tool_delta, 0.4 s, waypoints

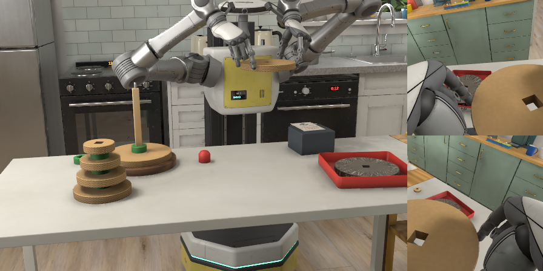R 130 158 1477, 33 93 16, 43 0 -90, 47, tips 11 7 134, 15 93 136, 7 47 75, -11 44 66. L 275 160 1555, -33 92 -20, -53 -1 85, 47, tips 12 -7 134, 14 -93 135, 7 -47 79, -11 -44 70. Base. Camera 1240, -1 25 97, 100 2 0

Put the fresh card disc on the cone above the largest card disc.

R497501501500501499485t500503500i502496500m500500501r500500501 L507500504500500500485t500496500i502504500m500500497r500499497 B532421435
